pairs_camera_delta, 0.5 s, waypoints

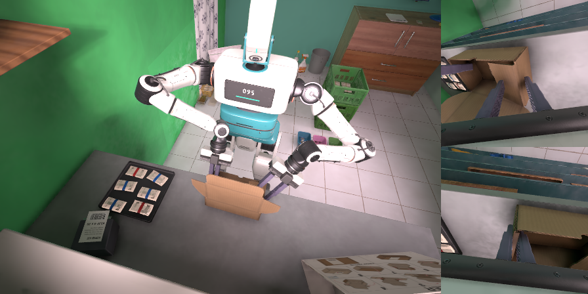R -35 165 974, -15 91 38, 96 23 -18, 9. L 165 189 900, -56 67 49, 81 57 15, 48. Base. Camera 878, 2 -66 -75

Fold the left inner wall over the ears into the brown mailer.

R: position x=+0 y=+0 z=+0 rotation rx=-0.1 ry=+0.1 rz=+0.1 grip=-3 | L: position x=+1 y=+15 z=+16 rotation rx=-14.7 ry=+8.6 rz=-16.3 | base forward=+0 left=+0 turn_left=+0.0
